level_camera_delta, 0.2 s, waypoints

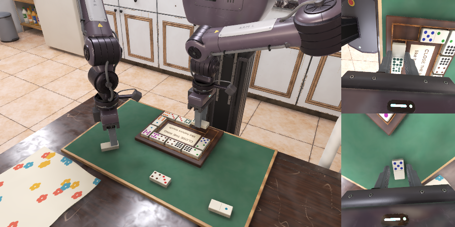R -182 541 626, 0 100 0, 27 0 -96, 37. L 100 533 699, 0 100 0, -52 0 -85, 27. Base. Camera 1354, 0 58 81, 100 0 0

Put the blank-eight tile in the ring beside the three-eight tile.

R499510499500500500500 L500509500500499500473 B500500500
